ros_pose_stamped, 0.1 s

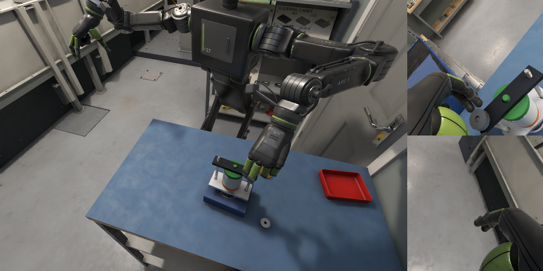R 437 -375 271, -1 0 -100, 92 -39 -1, 96, tips 15 -12 123, 24 105 124, 6 106 125, -10 40 66, -21 39 60. L 513 382 201, -1 1 -100, -100 2 1, 37, tips 15 -20 124, 24 -73 125, 7 -73 125, -10 -40 64, -22 -40 58. Base. Camera 829 422 639, -57 -37 -74, -57 82 2
right_pose: {position: {x: 0.4375, y: -0.3748, z: 0.2710}, orientation: {x: -0.833, y: -0.553, z: 0.003, w: 0.003}}
right_gripper: {position: 0.0960}
right_thumb: {thumb_x: 0.0151, thumb_y: -0.0123, thumb_z: 0.1230}
right_index: {index_x: 0.0239, index_y: 0.1054, index_z: 0.1244}
right_middle: {middle_x: 0.0061, middle_y: 0.1063, middle_z: 0.1253}
right_ring: {ring_x: -0.0099, ring_y: 0.0397, ring_z: 0.0662}
right_little: {little_x: -0.0214, little_y: 0.0392, little_z: 0.0596}
left_pose: {position: {x: 0.5131, y: 0.3820, z: 0.2012}, orientation: {x: -0.701, y: 0.714, z: 0.006, w: 0.001}}
left_gripper: {position: 0.0372}
left_thumb: {thumb_x: 0.0148, thumb_y: -0.0204, thumb_z: 0.1242}
left_index: {index_x: 0.0235, index_y: -0.0725, index_z: 0.1255}
left_middle: {middle_x: 0.0065, middle_y: -0.0728, middle_z: 0.1254}
left_ring: {ring_x: -0.0100, ring_y: -0.0404, ring_z: 0.0636}
left_little: {little_x: -0.0218, little_y: -0.0398, little_z: 0.0577}
base: {forward: 0.0000, left: 0.0000, turn_left: 0.000}

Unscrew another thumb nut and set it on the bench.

right_pose: {position: {x: 0.4376, y: -0.3750, z: 0.2710}, orientation: {x: -0.833, y: -0.553, z: 0.003, w: 0.003}}
right_thumb: {thumb_x: 0.0149, thumb_y: -0.0120, thumb_z: 0.1231}
right_index: {index_x: 0.0231, index_y: 0.1056, index_z: 0.1243}
right_ring: {ring_x: -0.0099, ring_y: 0.0398, ring_z: 0.0661}
right_little: {little_x: -0.0212, little_y: 0.0385, little_z: 0.0601}
left_pose: {position: {x: 0.5135, y: 0.3830, z: 0.2009}, orientation: {x: -0.564, y: 0.826, z: 0.003, w: -0.002}}
left_gripper: {position: 0.0373}
left_thumb: {thumb_x: 0.0145, thumb_y: -0.0201, thumb_z: 0.1243}
left_index: {index_x: 0.0236, index_y: -0.0718, index_z: 0.1255}
left_middle: {middle_x: 0.0065, middle_y: -0.0734, middle_z: 0.1254}
left_ring: {ring_x: -0.0100, ring_y: -0.0404, ring_z: 0.0656}
left_little: {little_x: -0.0217, little_y: -0.0398, little_z: 0.0592}
